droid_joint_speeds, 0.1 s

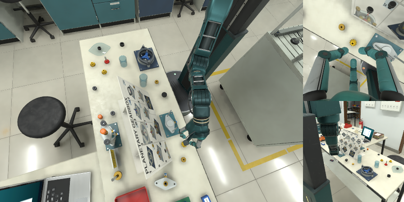R joints -45 31 89 20 -71 151, 447 429 112, 15 19 -97, -26 -94 -22, 31, tips 0 -24 153, 21 12 152, -21 12 152. Torso joints 681. Base. Camera 681 379 787, -24 -29 -93, -86 51 6

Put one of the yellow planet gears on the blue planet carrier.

[-0.02, 0.00, -0.04, -0.02, 0.05, 0.00, 0.79, 0.000, 0.000, 0.000, 0.000, 0.000, 0.000, 0.000, 0.000, 0.000, 0.000, 0.000, 0.000, 0.00]
